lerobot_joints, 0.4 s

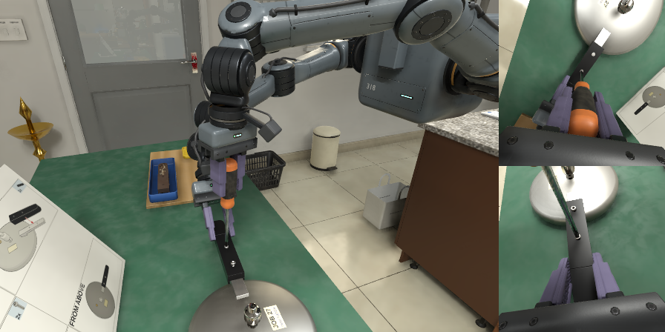R joints 81 -8 -95 26 -47 32 -130, 666 131 55, 8 70 -71, 99 -11 0, 33. L joints 117 6 -138 52 -66 47 63, 664 180 207, 5 -1 -100, 96 28 4, 30. Torso joints 393. Base. Camera 827 649 499, -36 -81 -45, -91 41 0
{"right_j1.pos": 80.6, "right_j2.pos": -7.7, "right_j3.pos": -95.4, "right_j4.pos": 26.1, "right_j5.pos": -47.1, "right_j6.pos": 32.2, "right_j7.pos": -130.1, "right_grip.pos": 35, "left_j1.pos": 116.9, "left_j2.pos": 5.7, "left_j3.pos": -138.4, "left_j4.pos": 52.4, "left_j5.pos": -66.4, "left_j6.pos": 46.6, "left_j7.pos": 62.7, "left_grip.pos": 32, "t1.pos": 392.9, "forward.pos": 0.0, "left.pos": 0.0, "turn_left.pos": 0.0}

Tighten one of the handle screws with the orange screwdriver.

{"right_j1.pos": 80.6, "right_j2.pos": -7.6, "right_j3.pos": -95.2, "right_j4.pos": 26.3, "right_j5.pos": -47.1, "right_j6.pos": 31.9, "right_j7.pos": -130.0, "right_grip.pos": 1, "left_j1.pos": 116.2, "left_j2.pos": 5.4, "left_j3.pos": -137.6, "left_j4.pos": 51.3, "left_j5.pos": -67.6, "left_j6.pos": 45.6, "left_j7.pos": 10.3, "left_grip.pos": 0, "t1.pos": 392.4, "forward.pos": -0.1, "left.pos": 0.0, "turn_left.pos": 0.0}
